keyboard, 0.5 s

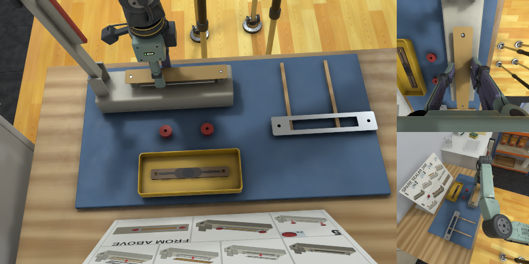R -119 671 445, 0 100 0, -3 0 100, 33. Camera 1580, -5 91 41, 100 6 0

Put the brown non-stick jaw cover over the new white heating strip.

> f6 x6
